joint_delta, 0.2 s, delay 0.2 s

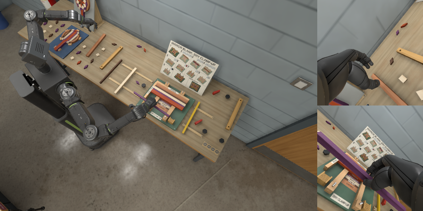R joints 95 101 -82 88 114 -59 -33, 440 -562 248, 22 6 -97, 94 25 22, 7, tips 14 28 104, 20 48 105, 5 47 105, -9 36 47, -18 35 43. L joints 123 67 -115 114 76 -65 51, 523 289 231, 0 0 -100, -100 0 0, 40, tips 13 -13 104, 20 -66 105, 5 -65 105, -9 -34 55, -18 -33 50. Torso joints 733. Base. Camera 158 -965 1355, 26 30 -92, 75 -66 0

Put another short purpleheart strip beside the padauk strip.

R477462463470514557480493t501519493i498492497m500491495r500500500l500499501 L499499500499500501500499t500500500i500500500r500500499l500500500 B500500500
